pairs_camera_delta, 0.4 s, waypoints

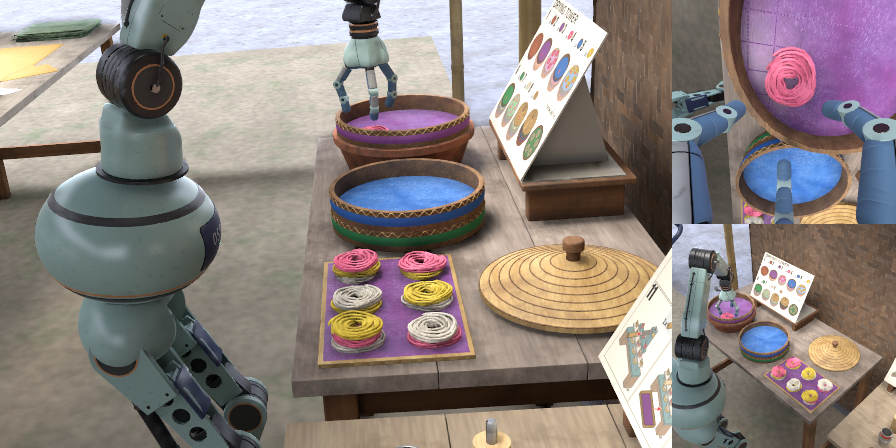R 71 -245 1921, 9 92 39, 92 7 -38, 88, tips 0 -52 147, 45 26 146, -45 26 146. Base. Camera 690, -8 -92 -38

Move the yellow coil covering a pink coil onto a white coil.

position x=-12 y=+59 z=-133 rotation rx=-0.9 ry=-5.6 rz=-2.1 grip=+1 thumb thumb_x=+0 thumb_y=+0 thumb_z=+0 index index_x=+0 index_y=+0 index_z=+0 middle middle_x=+0 middle_y=+0 middle_z=+0
